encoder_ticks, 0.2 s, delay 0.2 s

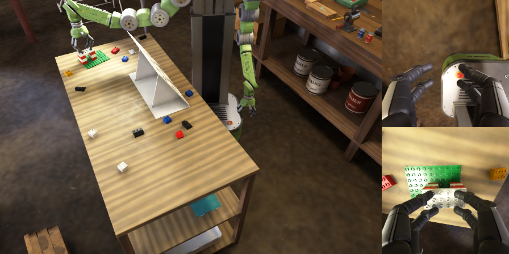R joints 90 46 25 41 123 145 84, 82 -789 888, 0 -1 -100, 63 -78 1, 39, tips 19 -30 146, 18 25 145, -18 25 145, -18 -22 144. L joints 3 -24 7 77 160 71 -113, 249 206 443, 0 0 -100, 0 -100 0, 49, tips 18 33 146, 18 -33 146, -18 -33 146, -18 33 146. Torso joints 614. Base. Camera 1676 -209 1865, -68 2 -73, 5 100 -2
3071,2568,2333,2513,3445,3693,3001,39,19,-30,146,18,25,145,-18,25,145,-18,-22,144,2083,1780,2132,2922,3872,2860,764,49,18,33,146,18,-33,146,-18,-33,146,-18,33,146,614,0,0,2048

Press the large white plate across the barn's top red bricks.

3071,2574,2282,2528,3487,3638,3042,52,19,-32,147,18,36,147,-18,35,147,-18,-39,147,2075,1779,2133,2925,3868,2863,772,50,18,33,146,18,-33,146,-18,-33,146,-18,33,146,614,0,0,2048
